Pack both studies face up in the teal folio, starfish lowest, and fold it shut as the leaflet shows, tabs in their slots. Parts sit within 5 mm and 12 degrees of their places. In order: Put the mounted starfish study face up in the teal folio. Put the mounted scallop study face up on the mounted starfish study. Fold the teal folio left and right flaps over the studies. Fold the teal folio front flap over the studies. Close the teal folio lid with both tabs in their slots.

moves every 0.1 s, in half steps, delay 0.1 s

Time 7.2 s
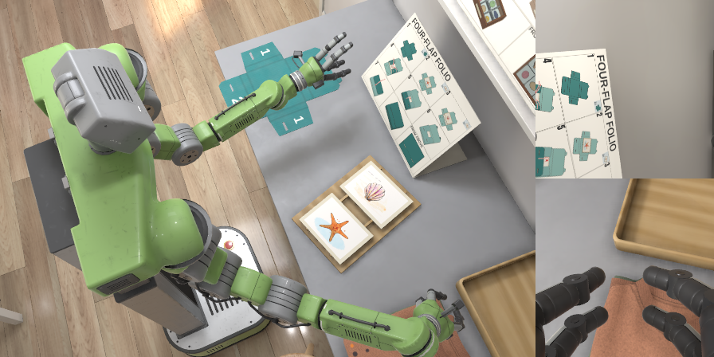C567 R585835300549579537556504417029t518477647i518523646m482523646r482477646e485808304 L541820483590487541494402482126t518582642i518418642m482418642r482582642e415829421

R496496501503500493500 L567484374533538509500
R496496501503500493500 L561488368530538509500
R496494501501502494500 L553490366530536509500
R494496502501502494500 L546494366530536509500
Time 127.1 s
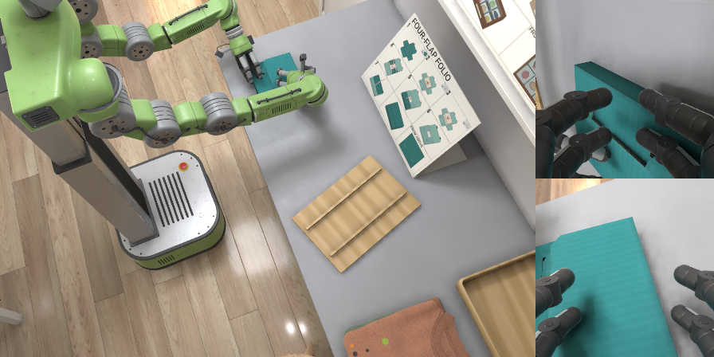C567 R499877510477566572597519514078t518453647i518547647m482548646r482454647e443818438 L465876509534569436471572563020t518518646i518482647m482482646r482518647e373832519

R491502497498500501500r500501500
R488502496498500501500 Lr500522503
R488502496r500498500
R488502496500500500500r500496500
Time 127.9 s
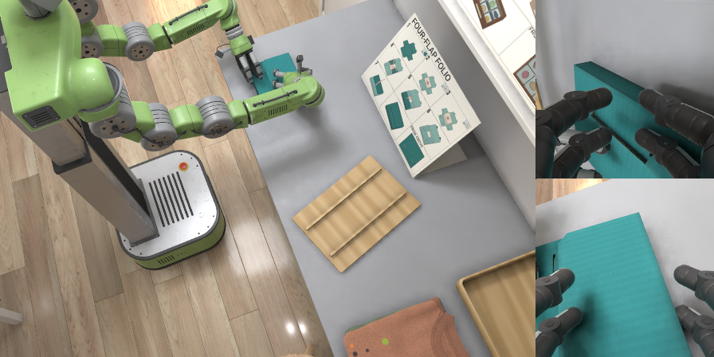C567 R495877509477566572597520513078t518453647i518547647m482550646r482454647e439820437 L465876509534569436471572563020t518518646i518482647m482482646r482517647e373832519

R491500497m500495501r500499500
R491500497
R492502498m500493501r500501500
R494502499m500491501
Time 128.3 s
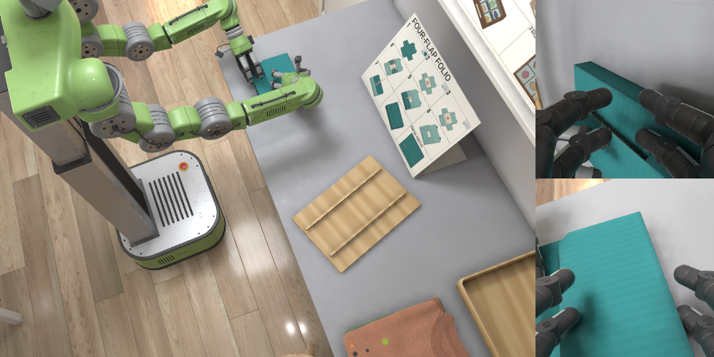C567 R494876508476566572597521513078t518453647i518547647m482552646r482452647e438821437 L465876509534569436471572563020t518518646i518482647m482482646r482517647e373832519

Rm500490500
Rm500489500
Rm500488500 Lr500523503
Rm500488500
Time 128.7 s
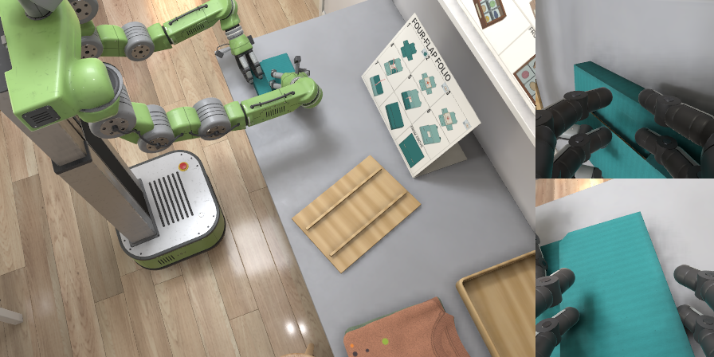C567 R494876508476566572597521513078t518453647i518547647m482552646r482452647e438821436 L465876509534569436471572563020t518518646i518482647m482482646r482517647e373832519

Rm500487500
Rr500501500
Rm500487500 Lr500524503
Rm500486500
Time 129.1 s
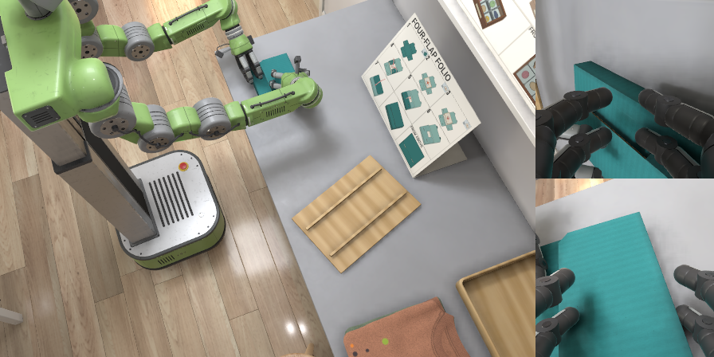C567 R494877508476566572597521513078t518453647i518547647m482551646r482452647e438821436 L465876509534569436471572563020t518518646i518482647m482482646r482517647e373832519

hold
Rm500485500r500502500
hold
Rm500485500
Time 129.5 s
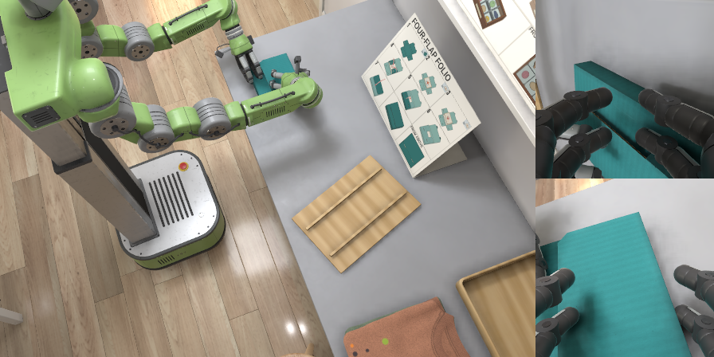C567 R494877508476566572597521513078t518453647i518547647m482550646r482452647e438821436 L465876509534569436471572563020t518518646i518482647m482482646r482517647e373832519

Rm500485500
hold
Rm500485499
R496502501500500500500m500484499
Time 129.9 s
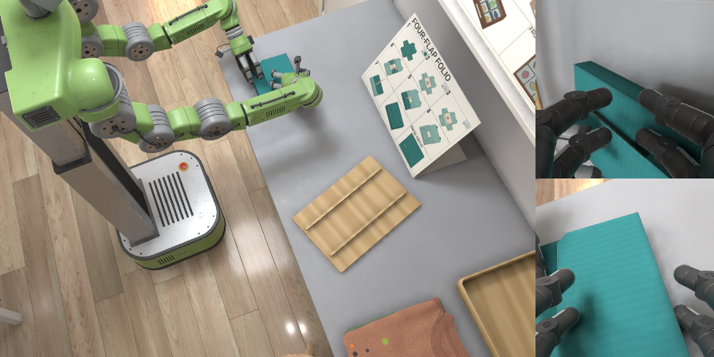C567 R494876508476566572597521513078t518453647i518547647m482549647r482452647e438821436 L465876509534569436471572563020t518518646i518482647m482482646r482517647e373832519

R494504499501500497500r500503500
R493504497501500494500
R493506497501500494500
R493508500503500493500
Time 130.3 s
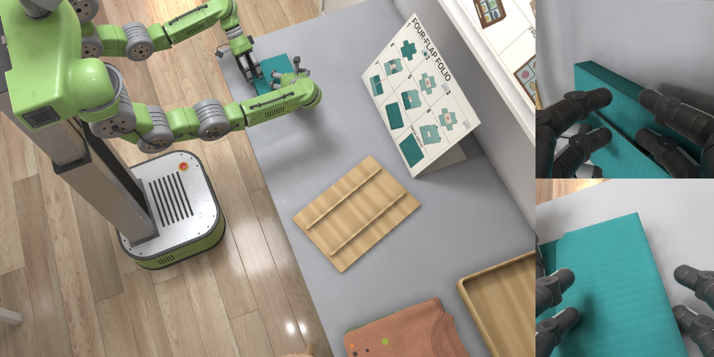C567 R494877508478566572597519513078t518453647i518547647m482548646r482452646e436822436 L464876509534569436471572563020t518518646i518482647m482482646r482517647e373832519

R494508499502500492500
R493508500502500492500
R493510500502500492500r500504501
R493512500503500493500
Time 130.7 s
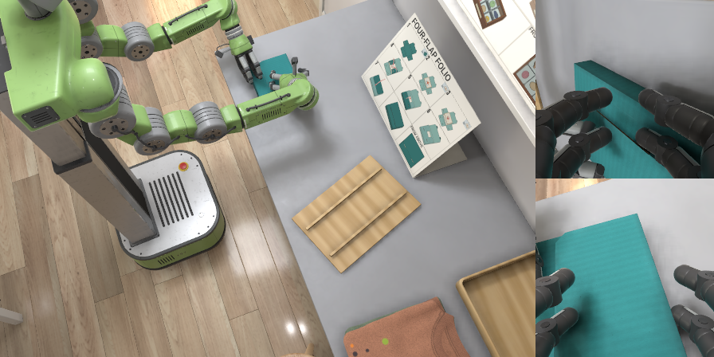C567 R493877508481566573598514513078t518453647i518547647m482547646r482451646e434824435 L464876509534569436471572563020t518518646i518482647m482482646r482518647e373832519

hold
Rr500505501
hold
hold
R501512502m500487500r500506502
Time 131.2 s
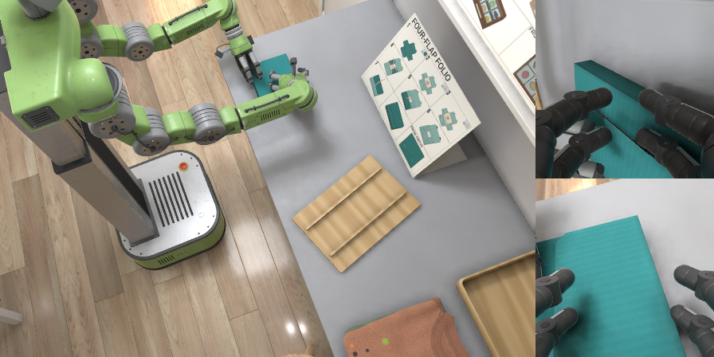C567 R493876508482565574598512513078t518453647i518547647m482546647r482451646e433825435 L464876509534569436471572563020t518518646i518482647m482482646r482518647e373832519

R508510504
R512506507r500508502 L495514496
R512498507m500491499r500510501 L497510492r500523503
R510486508m500495499r500513501 L499498488
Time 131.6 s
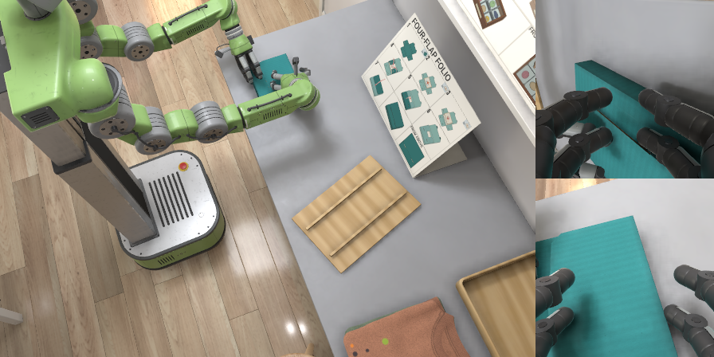C567 R495876508481565574598513514078t518453647i518547647m482540647r482448647e435824435 L465876509534569436471572563020t518518646i518482647m482482646r482519647e373832519

R508476504m500499500 L502486484
R503470498m500505500r500502499 L498480489r500517502
R498466489m500509500r500496499 L494474502r500511501
R491452479m500509500r500494499 L486456519r500504500
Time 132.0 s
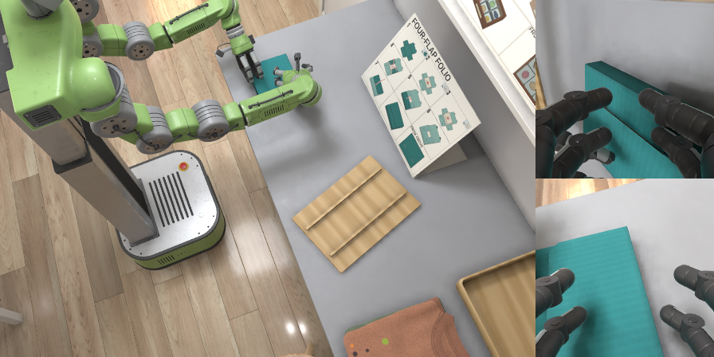C567 R497872509483565574598511513079t518453647i518547647m482539647r482458647e436823436 L465873507532569435470573562020t518518646i518482647m482482646r482533650e373831518

R492436469 L483438533r500492499
R491434451e490496478 L476434547r500484498
R494440434m500502500e491500472 L472438559r500485497
R495446424m500501500e493494468 L469440566r500490498e504478514
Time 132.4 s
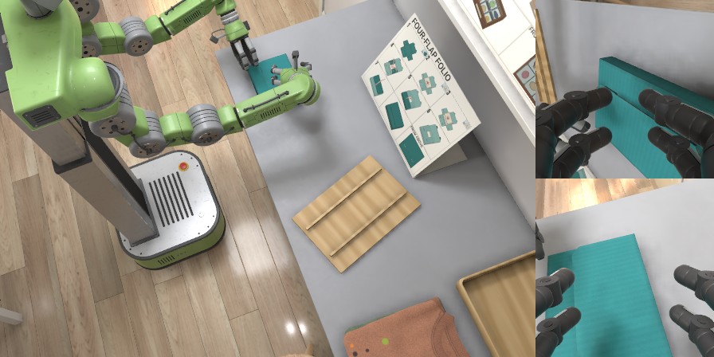C567 R495860501484565574599511513079t518453647i518547647m482546647r482453647e432822432 L461861515533568435470573561020t518518646i518482647m482482646r482526648e372827520

R494448420 L469444569r500495499
R494452422 L469448569
R494454430 L470452563
R496466447 L478464546
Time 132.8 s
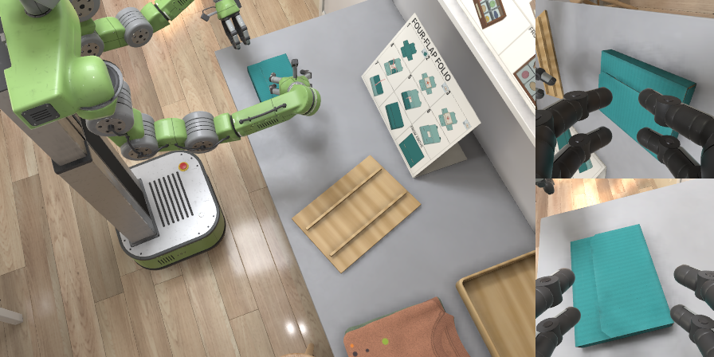C567 R495850485484565574599510512078t518453647i518547647m482547647r482453647e430821425 L455850529533568435470573561020t518518646i518482647m482482646r482519647e373822525

R498478465 L486476529
R499490484 L492490513
L496496505
hold
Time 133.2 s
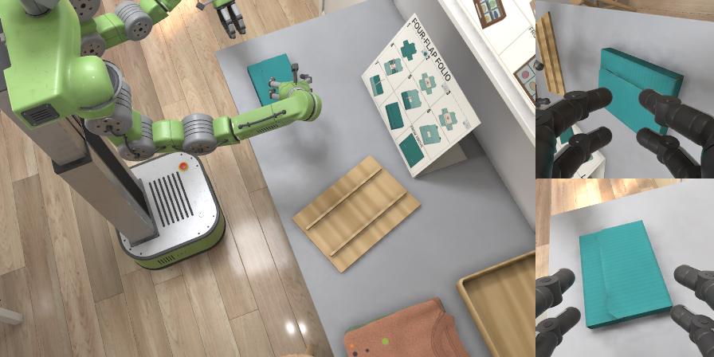C567 R494846479483565574599511513078t518453647i518547647m482547647r482453647e429819422 L453846534533568434470573561020t518518646i518482647m482482646r482518647e373818528

hold
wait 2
R498498497
L498500497
R496498498
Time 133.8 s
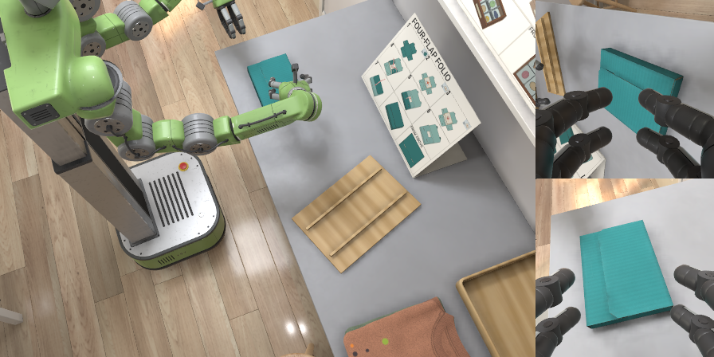C567 R494846479483565574599511513078t518453647i518547647m482547647r482453647e430818422 L453846534532568434470573561020t518518646i518482647m482482646r482518647e373818528

hold
R497498499
hold
hold
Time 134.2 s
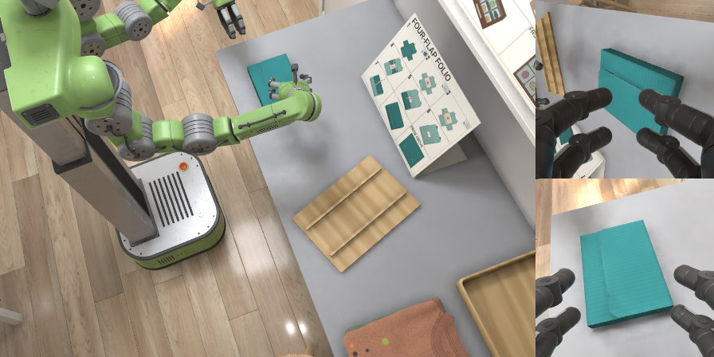C567 R494846479483565574599511513078t518453647i518547647m482547647r482453647e429818422 L453846534532568434470573561020t518518646i518482647m482482646r482518647e373818528

hold
hold
hold
hold
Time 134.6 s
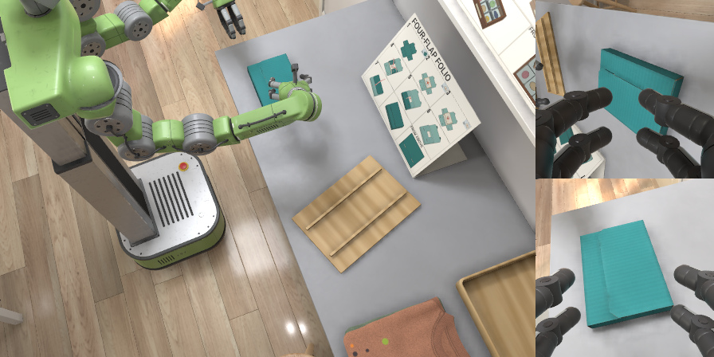C567 R494846479483565574599511513078t518453647i518547647m482547647r482453647e429818422 L453846534532568434470573561020t518518646i518482647m482482646r482518647e373818528

hold
hold
hold
hold
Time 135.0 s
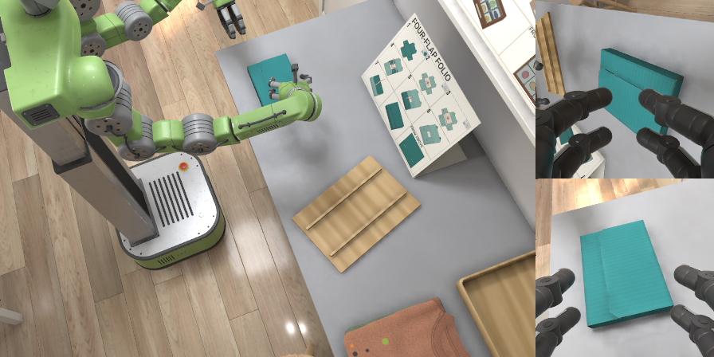C567 R494846479483565574599511513078t518453647i518547647m482547647r482453647e429818422 L453846534532568434470573561020t518518646i518482647m482482646r482518647e373818528

done
